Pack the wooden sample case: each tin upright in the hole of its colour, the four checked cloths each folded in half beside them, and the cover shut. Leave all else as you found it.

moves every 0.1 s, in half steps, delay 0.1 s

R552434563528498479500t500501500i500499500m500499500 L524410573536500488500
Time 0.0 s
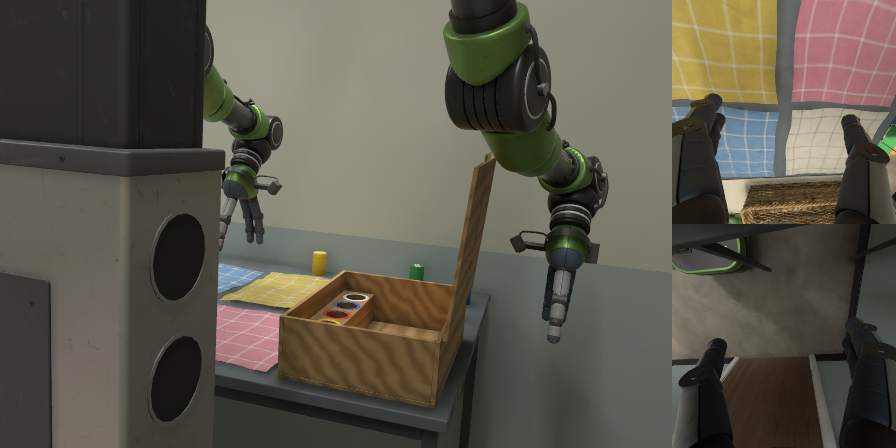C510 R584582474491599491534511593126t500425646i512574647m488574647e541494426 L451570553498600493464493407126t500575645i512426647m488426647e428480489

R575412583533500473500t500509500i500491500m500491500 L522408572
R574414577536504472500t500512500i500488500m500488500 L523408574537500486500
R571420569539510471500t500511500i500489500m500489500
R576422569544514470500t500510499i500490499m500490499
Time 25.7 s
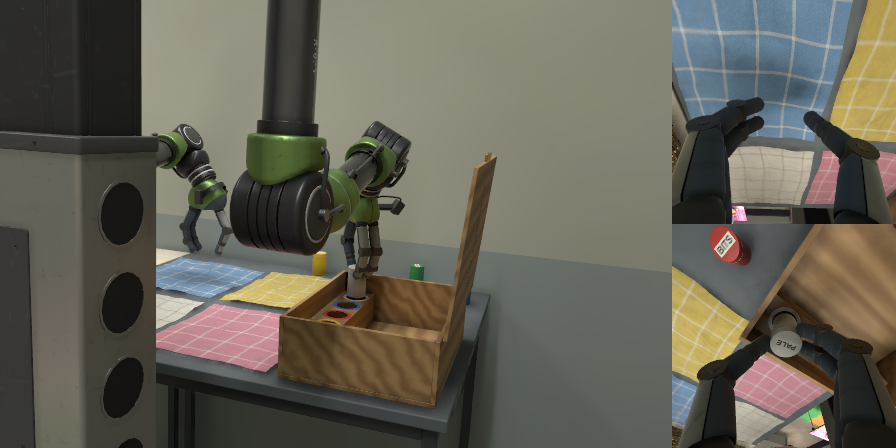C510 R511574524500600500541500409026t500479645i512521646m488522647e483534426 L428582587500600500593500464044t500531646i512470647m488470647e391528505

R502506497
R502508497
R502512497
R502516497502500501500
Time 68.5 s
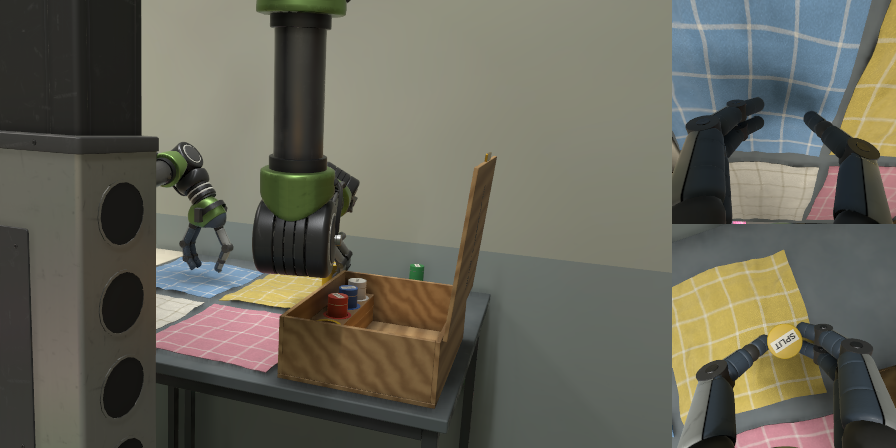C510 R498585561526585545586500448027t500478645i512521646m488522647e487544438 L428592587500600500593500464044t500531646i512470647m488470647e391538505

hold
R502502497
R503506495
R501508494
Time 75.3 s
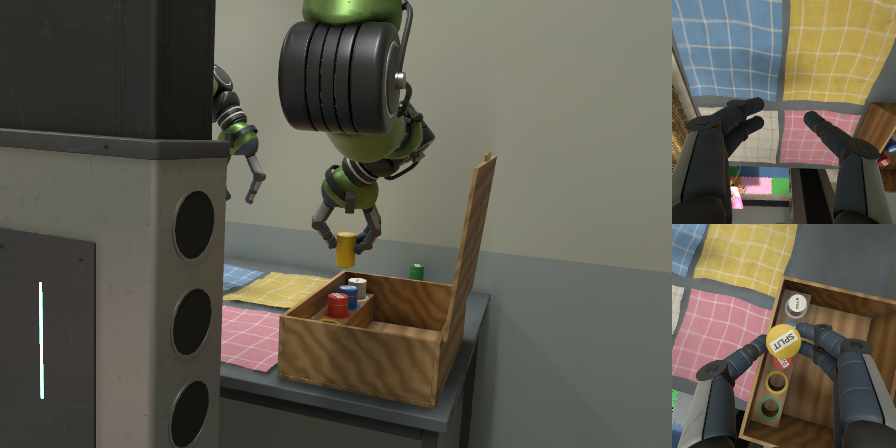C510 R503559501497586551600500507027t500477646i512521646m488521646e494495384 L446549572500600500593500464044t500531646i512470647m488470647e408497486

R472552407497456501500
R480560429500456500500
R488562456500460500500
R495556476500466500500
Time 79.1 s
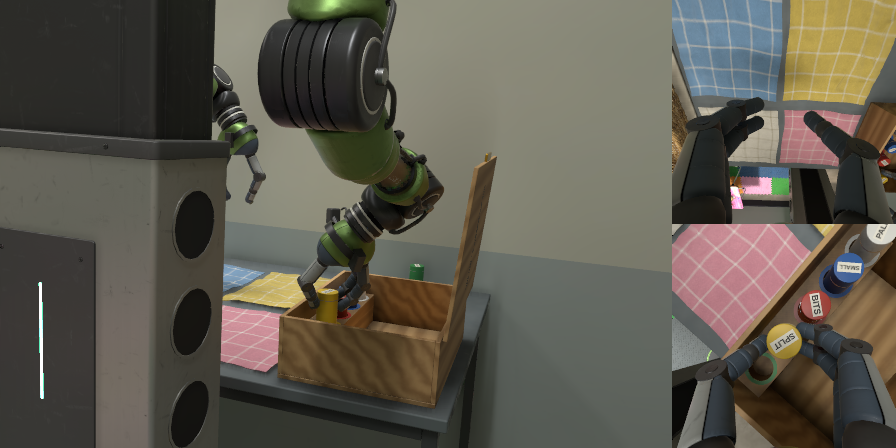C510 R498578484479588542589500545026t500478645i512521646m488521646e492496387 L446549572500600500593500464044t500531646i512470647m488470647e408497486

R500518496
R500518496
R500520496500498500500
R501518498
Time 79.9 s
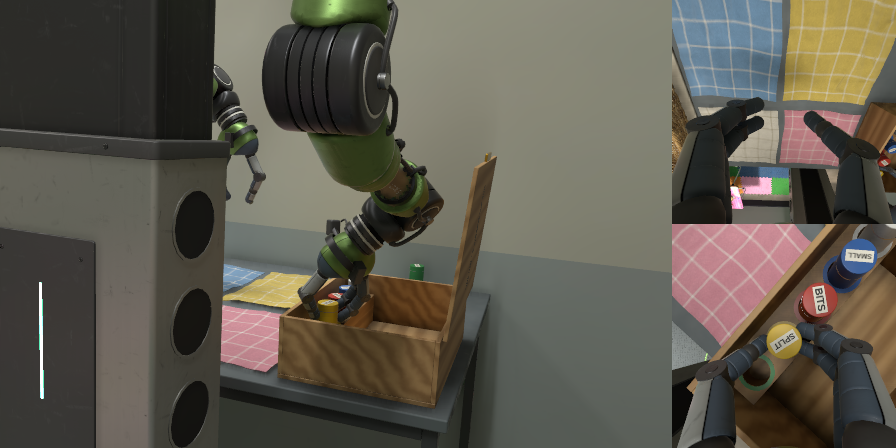C510 R498582484478588542589500546026t500478645i512521646m488521646e493497389 L446549572500600500593500464044t500531646i512470647m488470647e408497486

hold
hold
Rt500501500i500505500m500505500
Rt500500501i500504500m500504500
Rt500501500i500504499m500504499
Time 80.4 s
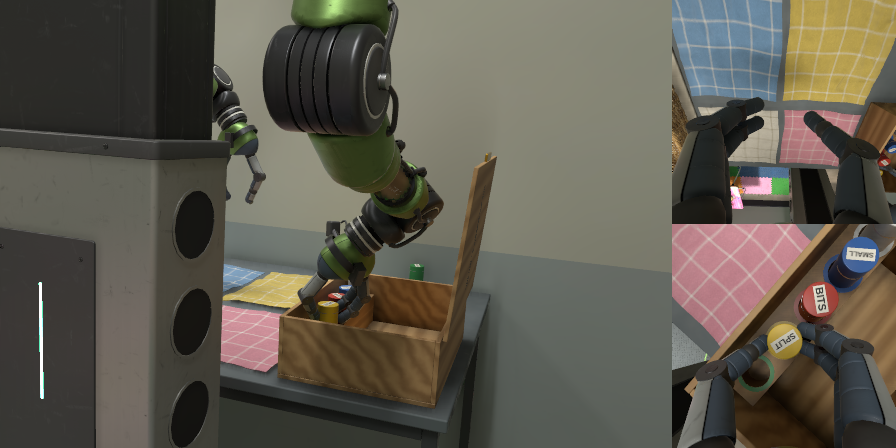C510 R498582484478588542589500546030t500477645i512524646m488524647e493497389 L446549572500600500593500464044t500531646i512470647m488470647e408497486

Rt500500499i500502499m500504499
Rt500500499i500501500m500502500
Ri500499501m500500501
R500504496
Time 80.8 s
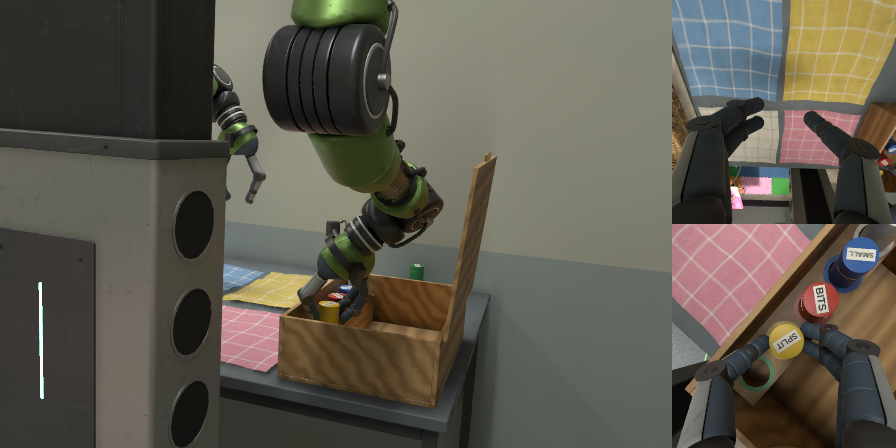C510 R498582484478588542589500546032t500477645i512525646m488527647e493497389 L446549572500600500593500464044t500531646i512470647m488470647e408497486

hold
Ri500499500
hold
hold
Rt500497500i500501500m500503500
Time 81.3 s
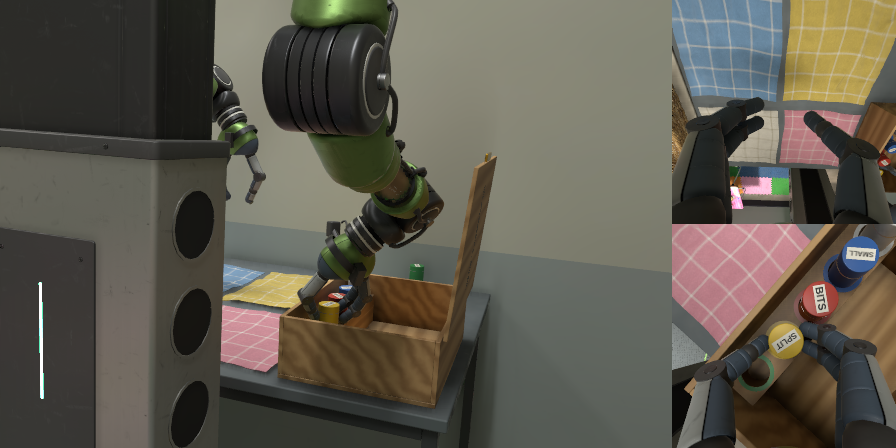C510 R498583484478588542589500546032t500477645i512525646m488526647e493497389 L446549572500600500593500464044t500531646i512470647m488470647e408497486

Rt500495500
Rt500497500m500502500
Rt500500501i500501500m500501500
Rt500501500
Rt500501500m500501500
hold
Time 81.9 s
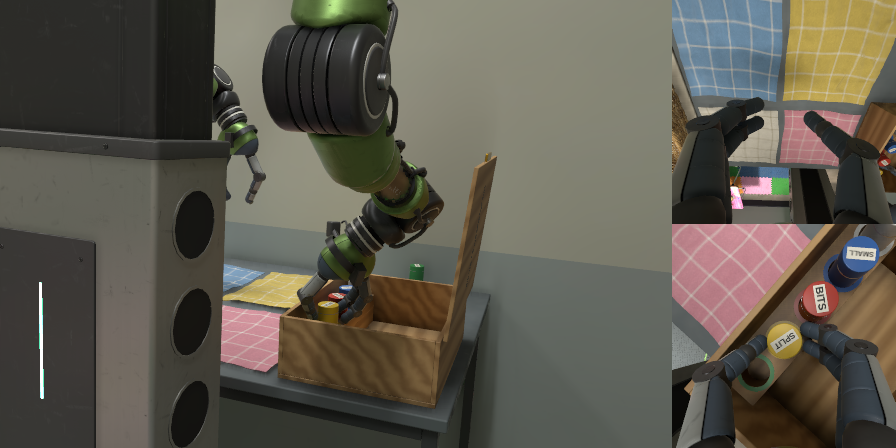C510 R498583484478588542589500546036t500474645i512526646m488529647e493497389 L446549572500600500593500464044t500531646i512470647m488470647e408497486

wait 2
R499496497
R499488497
R499478497
R497470496
R497464496
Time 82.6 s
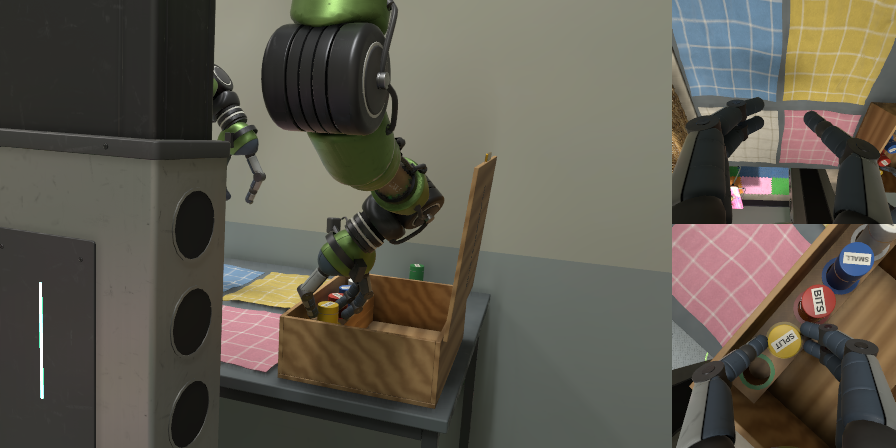C510 R499580484478588542589500546036t500474645i512526646m488529647e492497388 L446549572500600500593500464044t500531646i512470647m488470647e408497486

R497462496
R499468497
R499476497
hold
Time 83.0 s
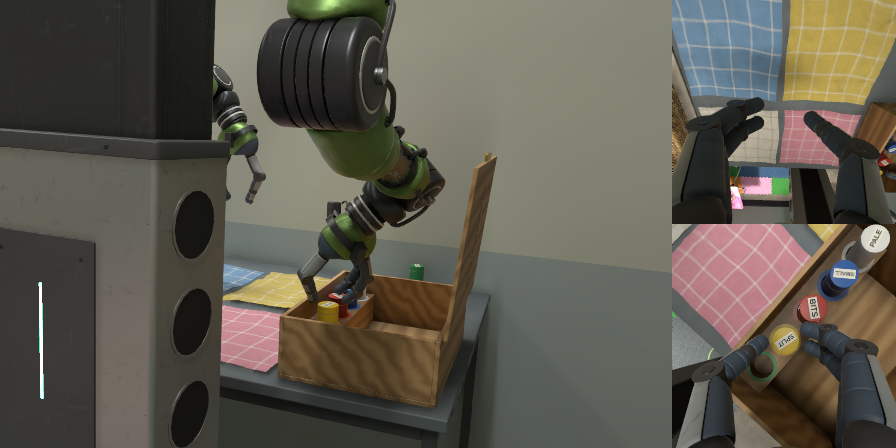C510 R498573484478588542589500546036t500474645i512526646m488529647e492496386 L446549572500600500593500464044t500531646i512470647m488470647e408497486

R500496496
hold
hold
hold
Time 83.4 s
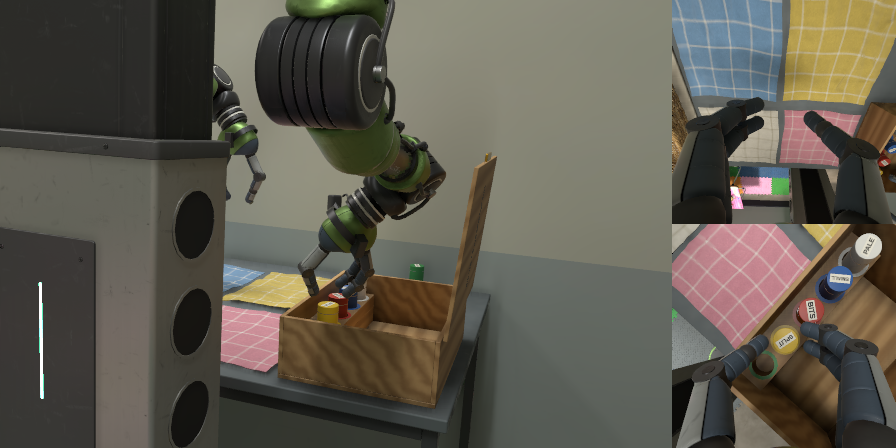C510 R498572484478588542589500546036t500474645i512526646m488529647e491496386 L446549572500600500593500464044t500531646i512470647m488470647e408497487

R502488505502508501500t500492501i500507500m500504500
R506474517502516501500
R514458540502526501500t500493500
R523450558502532501500
R530454578503536502500
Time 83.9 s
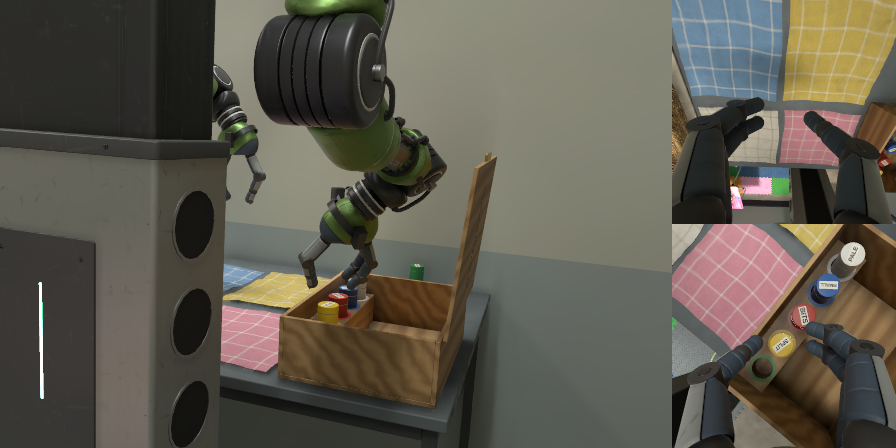C510 R500567489482588545593500537049t500467646i512532647m488533647e492496386 L446549572500600500593500464044t500531646i512470647m488470647e408497486

R536462588504538500500 L501494503
R540470597504538500500
R541476598503536499500
R540480600502536501500
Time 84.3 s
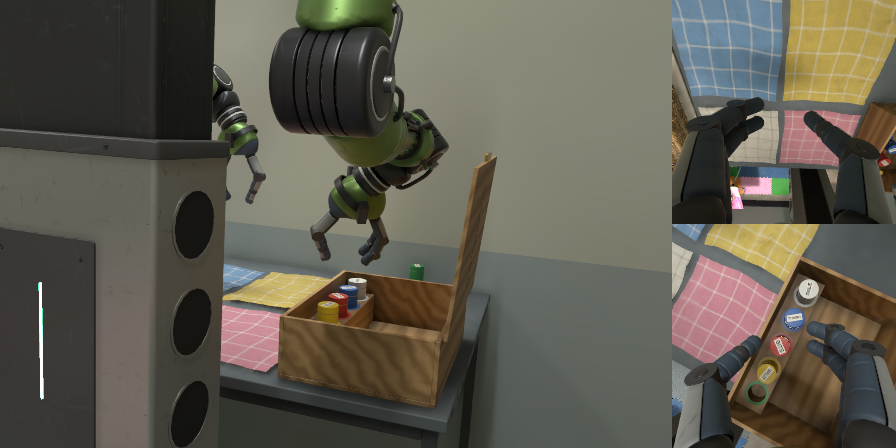C510 R507560504492587549599500516050t500466645i512533647m488533647e496499394 L446549572500600500593500464044t500531646i512470647m488470647e408497486

R540480600503536499500
R540480600503536499500
R540478597503536499500
R541478598503536499500
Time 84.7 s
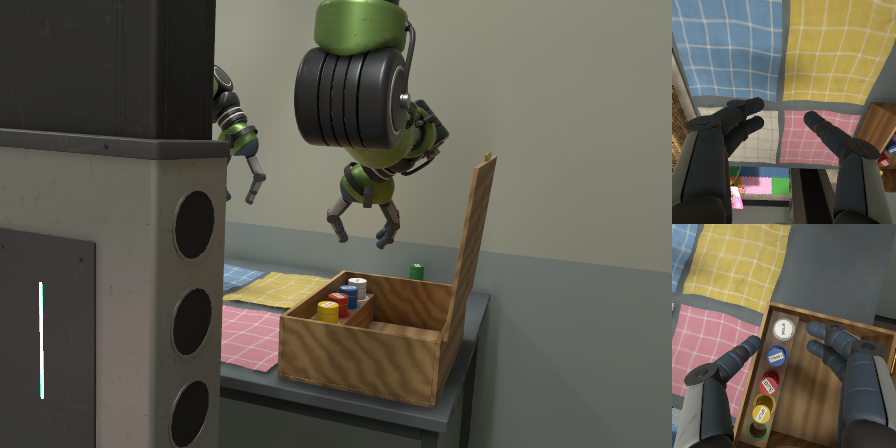C510 R514556522502587550600500495050t500466645i512533647m488533647e501501405 L446550572500600500593500464044t500531646i512470647m488470647e408497486

R540478600504536500500
R540480600504534500500
R540482600503534499500
R540484600503534499500
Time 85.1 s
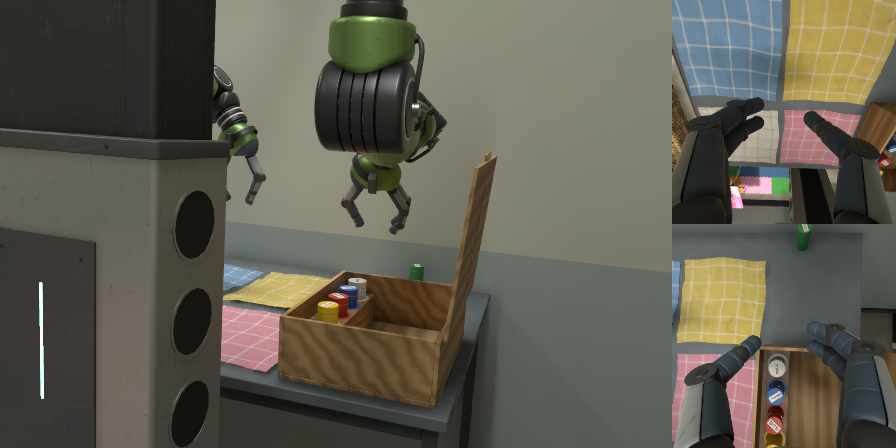C510 R521553539512586550597500475050t500466645i512533647m488533647e505502418 L446550572500600500593500464044t500531646i512470647m488470647e408497486

R540484602503532499500
R540486602500530500500
R540488602500528500500
R540482605503528499500
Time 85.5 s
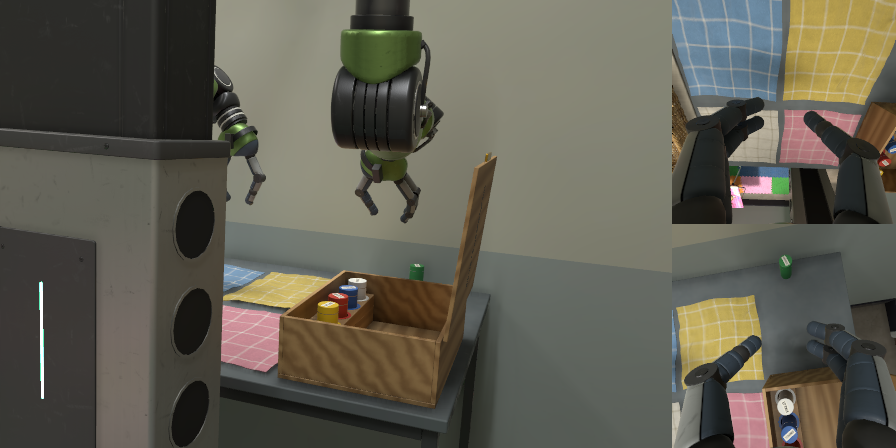C510 R529550556522586547591500458050t500466645i512533647m488533647e509501434 L446550572500600500593500464044t500531646i512470647m488470647e408497486

R540472609505528498500
R541464612508528498500
R542452617510528499500
R544436623513528498500
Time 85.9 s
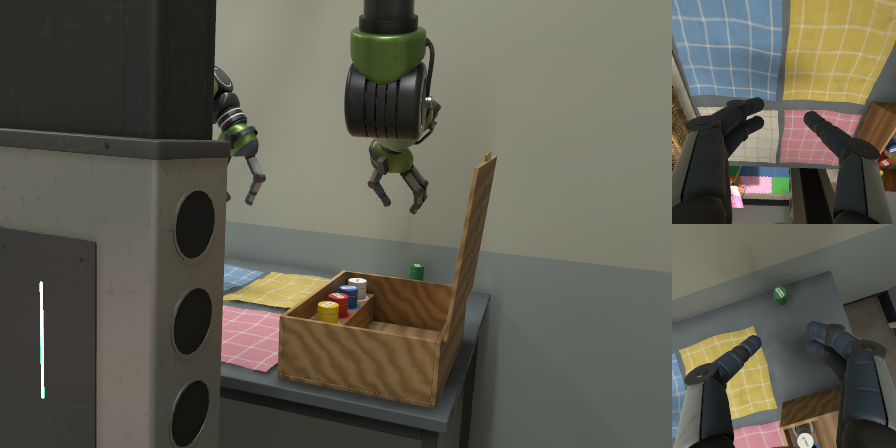C510 R536548574529586543582500443050t500466645i512533647m488533647e512496450 L446550572500600499593500464044t500531646i512470647m488470647e408497486

R544418627517526498500
R538408617520522497500
R531400602523518496500
R522400576
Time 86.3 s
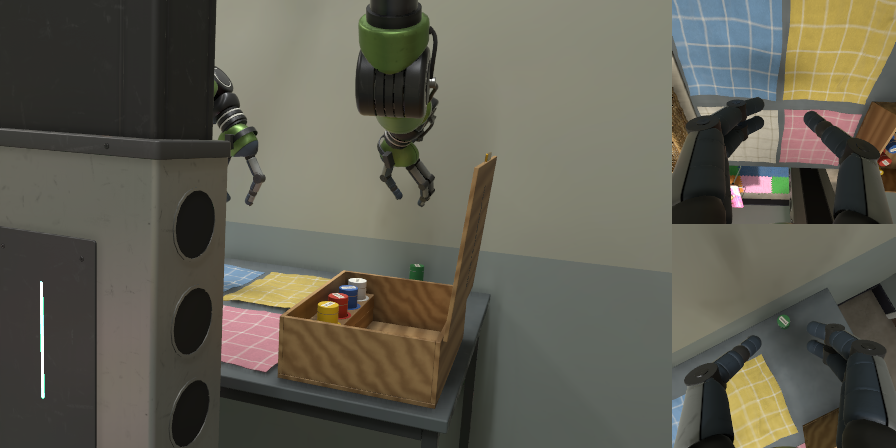C510 R543547590535586537573500432050t500466645i512533647m488533647e515488466 L446550572499600499593500464044t500531646i512470647m488470647e408497486

R512398557
hold
L502482505
hold
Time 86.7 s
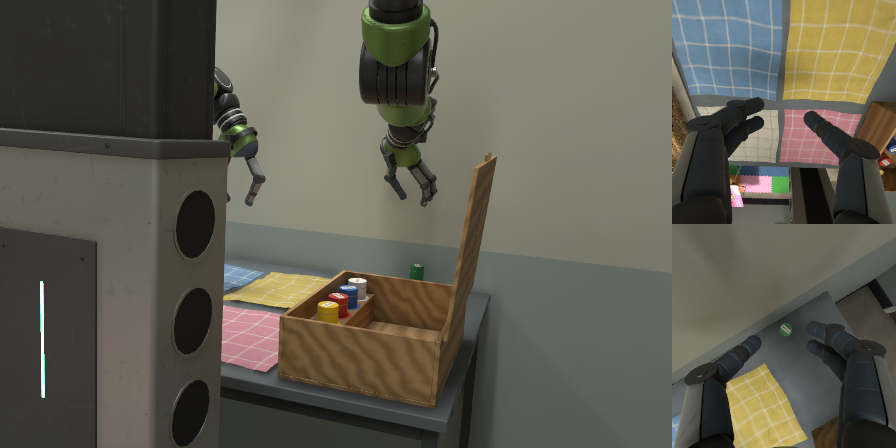C510 R544548593536587535570499429050t500466645i512533647m488533647e516486469 L446550571499600499593500464044t500531646i512470647m488470647e408497486

hold
R506396542 L502488508
R506406542e519454572 L501500507e517486564
R505422540e519470572 L502514505e517502564
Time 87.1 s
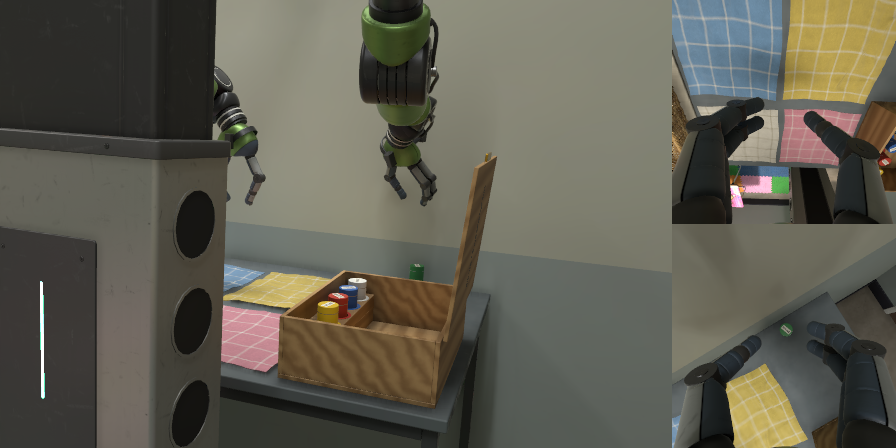C510 R544547594536586535571499429050t500466645i512533647m488533647e516486469 L446550572500600499593500464044t500531646i512470647m488470647e408498486

R505440540e519484572 L500532504e518518563
R504458539e518490574 L501548503e518526563
R505468537e520492575 L501554503e518528563
R505466537e518492574 L501552503e518528563
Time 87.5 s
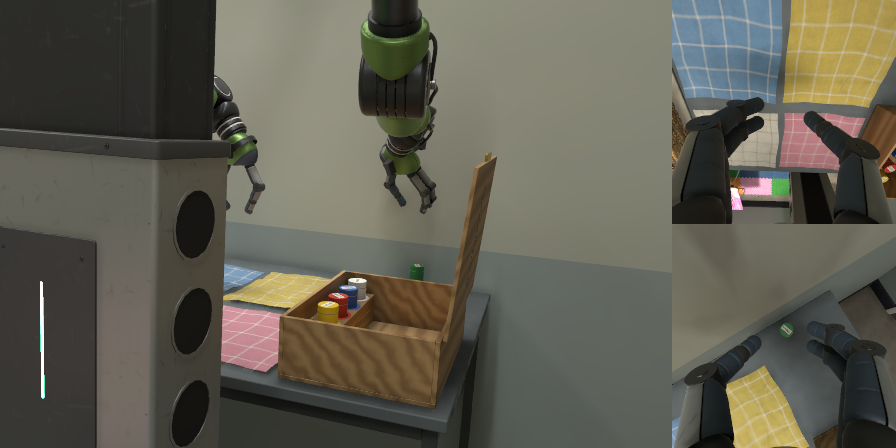C510 R544554594536586536571500429050t500466645i512533647m488533647e516493469 L446558572500600500593500464044t500531646i512470647m488470647e408505486

R505460537e519492572 L501546503e517526564
R505452540e519492572 L501542503e517526564
R505452540e519492572 L501542503e517526564
R505452540e519492572 L501542503e517526564
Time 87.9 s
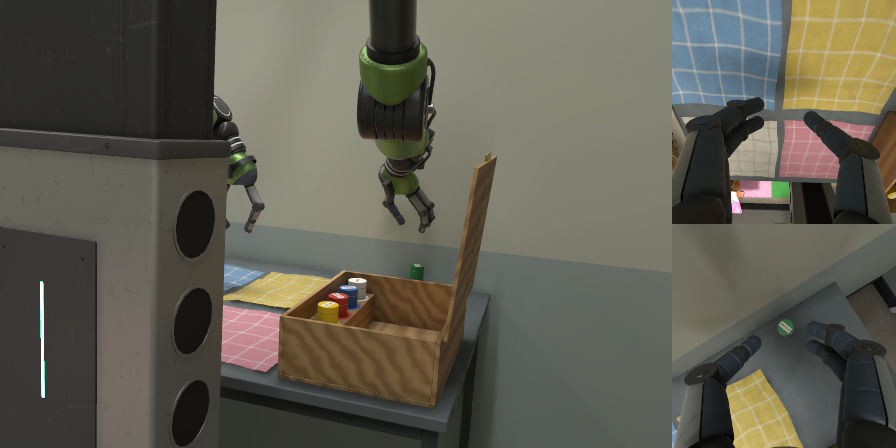C510 R544565593536586536571500429050t500466645i512533647m488533647e516502470 L446567572500600500593500464044t500531646i512470647m488470647e408514486

R504454539523498496500e519492572 L501542503503500499500e518526563
R504456539e519494572 L501544503e518526563
R505458537e518494571 L501544503e516528562
R505458537521500496500e519496570 L502544501e516528562
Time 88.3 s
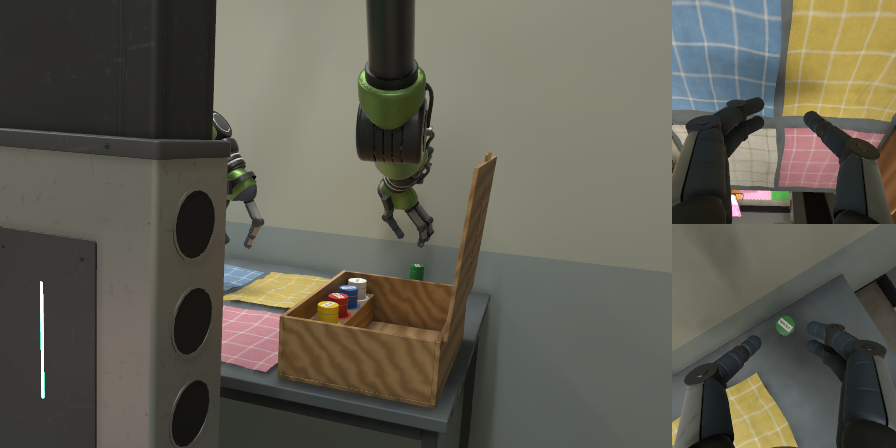C510 R544573593536586536571500429050t500466645i512533647m488533647e516510470 L446576572500600500593500464044t500531646i512470647m488470647e408522487

R505458537e519496570 L500544500e515530559
R503452536e517498569 L500538500e515530559
R503440536e518490567 L500526500e515520559
hold
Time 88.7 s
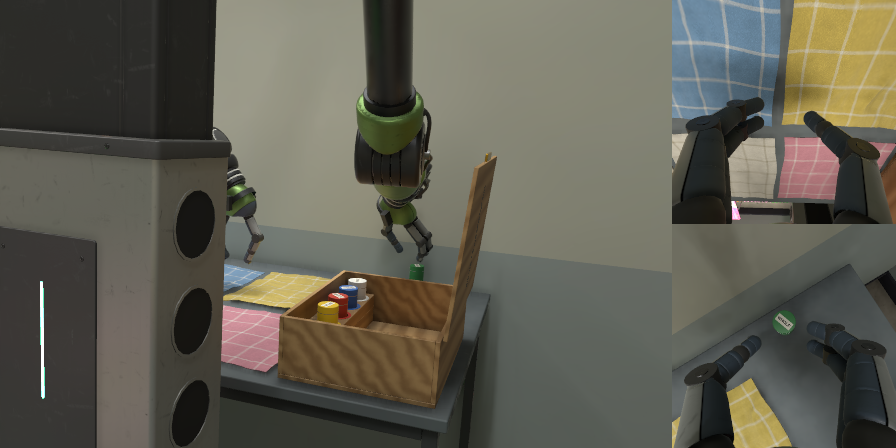C510 R544581594536586535570499429050t500466645i512533647m488533647e516519470 L446584572500600500593500464044t500531646i512470647m488470647e408531487

hold
hold
hold
hold
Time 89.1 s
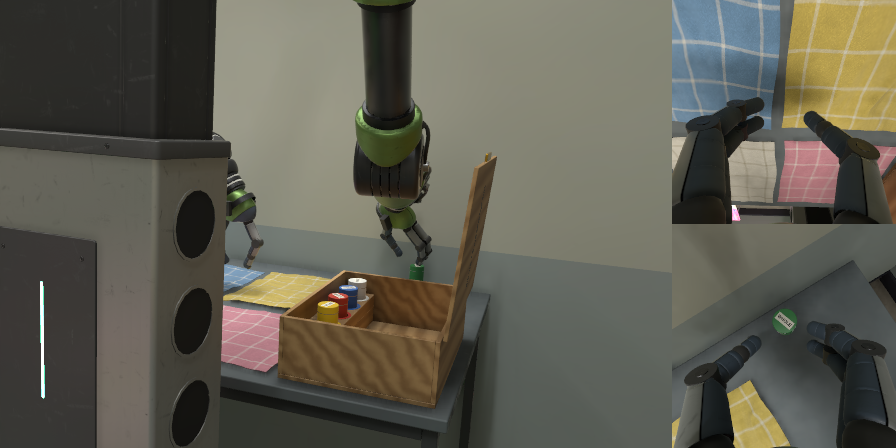C510 R544582594536586536570500429050t500466645i512533647m488533647e516520470 L446585572500600500593500464044t500531646i512470647m488470647e408532487

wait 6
R507416536
R511416543523498496500
R516418550525498496500
R516416557
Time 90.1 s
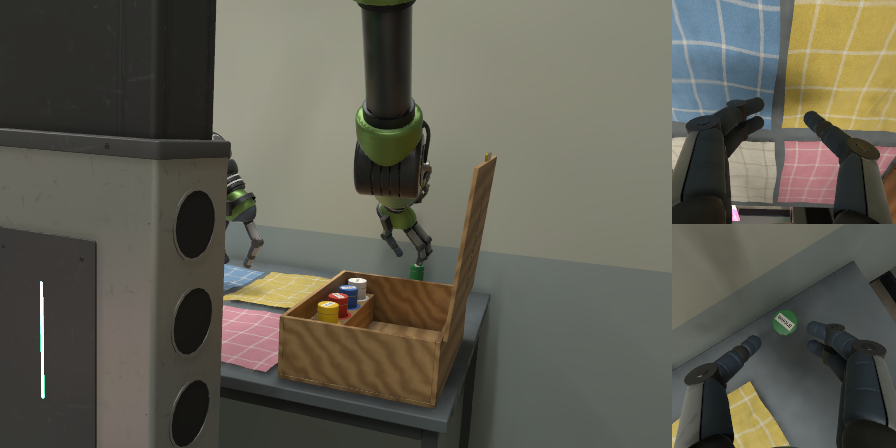C510 R545582594536586536571500429050t500466645i512533647m488533647e516519471 L446585572500600500593500464044t500531646i512470647m488470647e408532487

R519414561528498495500
R520408564
R519400565531496494500
R519394561
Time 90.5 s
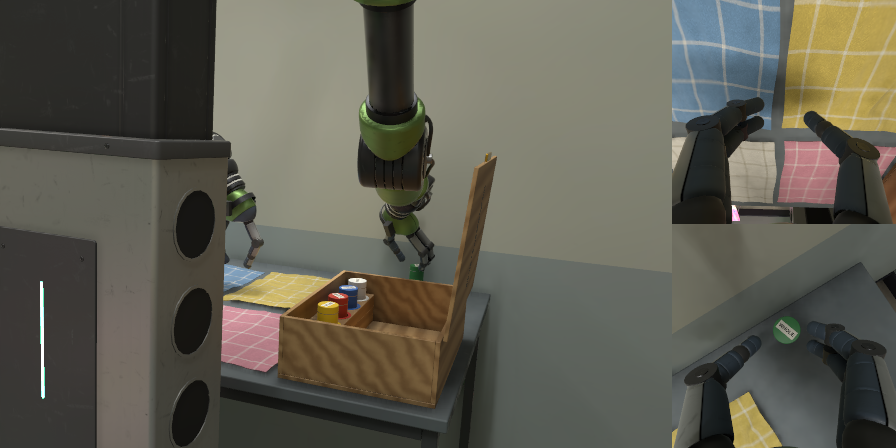C510 R547587597536586536571500429050t500466645i512533647m488533647e518516475 L446585572500600500593500464044t500531646i512470647m488470647e408532487

hold
hold
hold
hold
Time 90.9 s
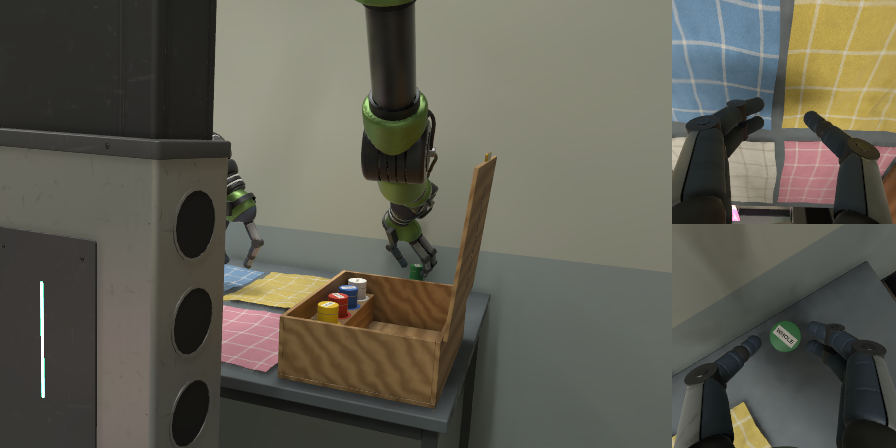C510 R548589597536586537571500430050t500466645i512533647m488533647e519515476 L446585572500600500593500464044t500531646i512470647m488470647e408532487

hold
L501494503
hold
hold
L500496500
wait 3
R508368552
hold
hold
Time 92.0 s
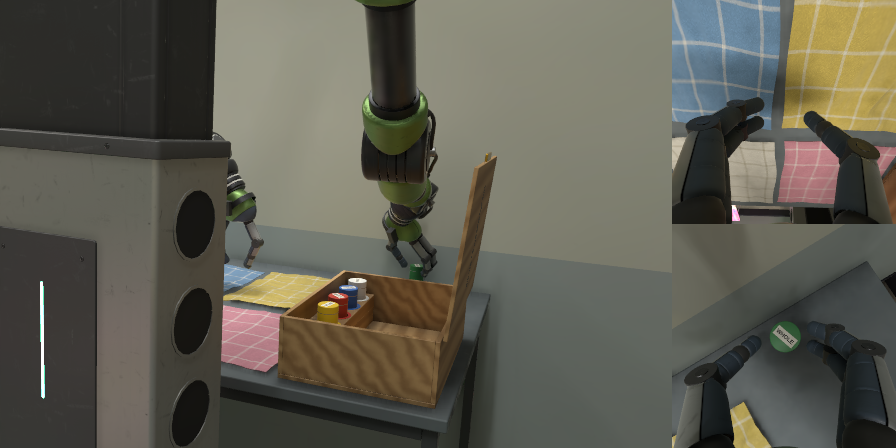C510 R548589598536586537571500430050t500466645i512533647m488533647e519515476 L446585572500600500593500464044t500531646i512470647m488470647e408532487

R507370554
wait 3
R507368554
Rt500504500i500496500m500496500
Rt500505500i500495500m500495500
Rt500505500i500495500m500495500
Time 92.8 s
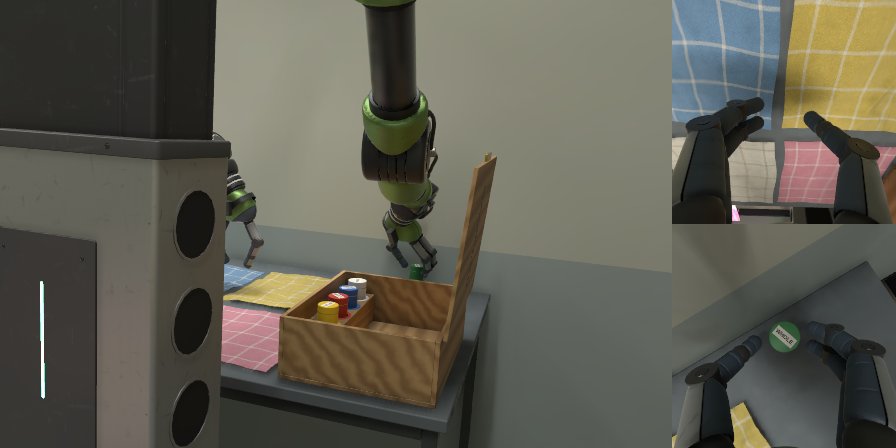C510 R548589598536586537571500430045t500468645i512530647m488530647e519515476 L446585572500600500593500464044t500531646i512470647m488470647e408532487

Rt500505500i500495500m500495500
Rt500505500i500495500m500495500
Rt500505500i500495500m500495500
Rt500505500i500495500m500495500
